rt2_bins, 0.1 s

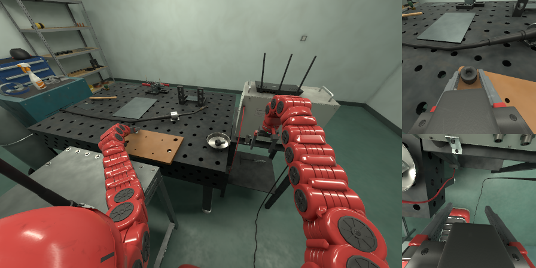R 717 -159 107, 0 0 -100, 0 -100 0, 80. L 746 650 51, 77 29 -57, 35 -93 0, 45. Camera 167 23 631, 73 19 -65, 25 -97 0

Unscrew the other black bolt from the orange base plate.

0 128 128 128 128 128 128 0 129 128 127 129 130 145 159
